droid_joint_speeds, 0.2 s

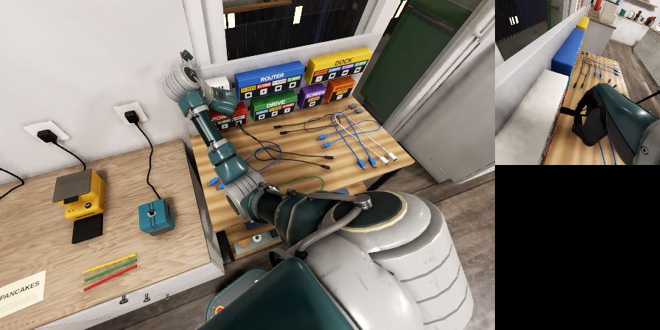R joints 37 -1 -1 86 -46 -113 99, 597 -282 175, 33 -13 -93, -39 -92 -1, 0, tips 15 38 107, 19 53 109, 7 45 63, -10 43 56, -22 42 51. Torso joints 756. Base. Head -34 57. Camera 108 -42 664, 45 -30 -84, -57 -83 0

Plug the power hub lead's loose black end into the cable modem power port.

[0.06, 0.00, 0.01, -0.09, 0.01, 0.03, 0.01, 1.00, 0.000, 0.005, -0.005, 0.000, -0.005, -0.005, 0.000, 0.000, 0.000, 0.000, 0.000, 0.000, 0.000, 0.000, 0.000, 0.000, 0.000, 0.000, 0.00, 0.00, 0.00]
